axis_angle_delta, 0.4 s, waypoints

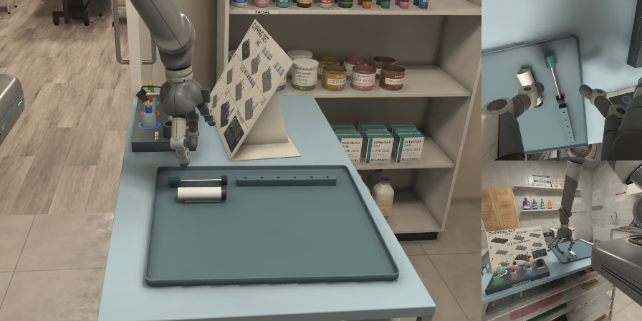R 532 110 93, 10 2 -99, 24 97 4, 62, tips 0 -44 175, 30 125 157, 0 42 178, -30 124 157. Base. Camera 546 -1118 703, 8 88 -46, 100 -7 3

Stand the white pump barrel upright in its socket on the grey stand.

position: 0.7 -7.5 -1.9; rotation: -0.06 -0.09 0.99 12.4; gripper: 6.3; thumb: 0.0 -0.1 0.0; index: 0.0 0.0 0.1; middle: 0.0 0.1 0.0; ring: 0.0 -0.1 0.1
base: 0.0 0.0 0.0
